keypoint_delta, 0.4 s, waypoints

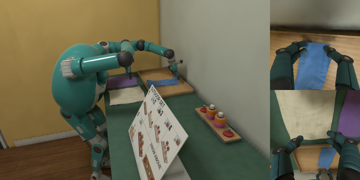R -86 521 1336, 2 100 1, -18 0 98, 64, tips 0 -41 145, 12 40 146, -12 40 146. L 292 611 1466, 29 91 29, 22 23 -95, 45, tips 0 31 146, 12 -30 146, -12 -30 147. Base. Camera 667, -4 43 90, 100 9 0

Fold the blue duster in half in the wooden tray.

R485500478496500494494500503t500500500i500501500m500500500 L500517500502500496500498505i500500500m500500500 B500500500
